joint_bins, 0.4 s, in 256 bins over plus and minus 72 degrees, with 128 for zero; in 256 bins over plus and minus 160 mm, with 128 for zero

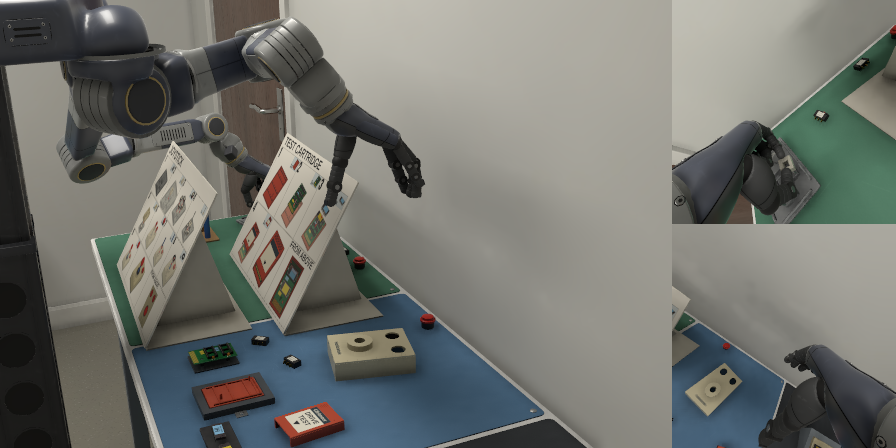R joints -28 96 77 124 -65 -100 -92, 392 -331 322, 0 0 -100, 100 0 0, 96, tips 15 -12 123, 21 106 124, 4 106 125, -13 107 122, -28 104 102. L joints 92 43 -79 79 58 -55 -26, 457 465 50, 0 0 -100, -100 7 0, 7, tips 18 -31 107, 18 -61 108, 6 -45 66, -10 -41 59, -22 -41 53. Torso joints 652. Base. Camera -39 -1336 666, 33 88 -34, 93 -36 -4

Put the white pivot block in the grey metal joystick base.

128 128 128 128 128 128 128 255 128 128 128 128 128 128 128 128 128 128 128 128 128 128 128 127 126 133 126 111 131 152 0 128 128 128 128 128 128 128 128 128 128 128 128 128 128 128 128 128 128 128
